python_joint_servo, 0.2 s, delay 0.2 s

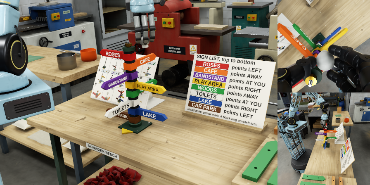R joints -49 27 -52 107 25 58 101, 658 82 435, 1 0 -100, -42 -91 0, 35, tips 0 -27 176, 30 18 176, 0 31 179, -30 18 176. Torso joints 586. Base. Camera -79 -1100 711, 47 81 -36, 85 -53 -7
arm.servo_j([-0.849, 0.465, -0.909, 1.867, 0.430, 1.004, 1.762])
arm.gripper.move(0.035)
arm.move_thumb(0.000, -0.027, 0.176)
arm.move_index(0.030, 0.018, 0.176)
arm.move_middle(0.000, 0.031, 0.179)
arm.move_ring(-0.030, 0.018, 0.176)
torso.move(0.586)
base.move(0.000, 0.000, 0.000)

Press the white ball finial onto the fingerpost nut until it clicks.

arm.servo_j([-1.065, 0.320, -0.976, 1.923, 0.296, 1.056, 1.965])
arm.gripper.move(0.020)
arm.move_thumb(0.000, -0.016, 0.174)
arm.move_middle(0.000, 0.016, 0.175)
